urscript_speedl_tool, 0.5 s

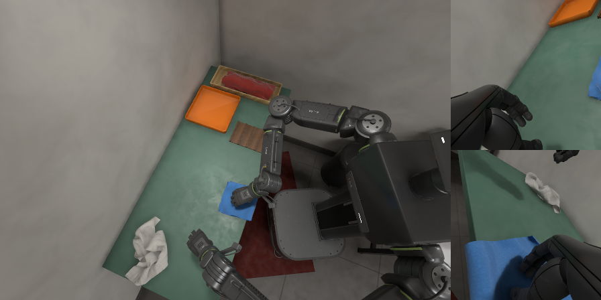R 65 968 168, 0 100 0, -96 0 -29, 22, tips 13 22 105, 18 57 105, 4 57 105, -10 57 102, -23 59 92. L -78 841 16, 1 100 0, 69 0 -72, 27, tips 13 -20 104, 18 -59 105, 4 -59 105, -11 -59 102, -24 -60 92. Base. Camera 1783, 0 92 39, 100 1 0

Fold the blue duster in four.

speedl(in_tool([0.011, -0.015, 0.002, 0.00, 0.00, 0.00]), a=5) # right
rq_move(181) # right
set_thumb([0.001, -0.001, 0.001]) # right
set_index([0.000, 0.000, 0.000]) # right
set_middle([-0.002, 0.000, 0.002]) # right
set_ring([0.000, 0.000, 0.000]) # right
set_little([0.000, 0.000, 0.000]) # right
speedl(in_tool([0.000, 0.000, 0.000, 0.00, 0.00, 0.00]), a=5) # left
rq_move(170) # left
set_thumb([0.000, 0.000, 0.000]) # left
set_index([0.000, 0.000, 0.000]) # left
set_middle([0.000, 0.000, 0.000]) # left
set_ring([0.000, 0.000, 0.000]) # left
set_little([0.000, 0.000, 0.000]) # left
set_base([0.000, 0.000, 0.000])
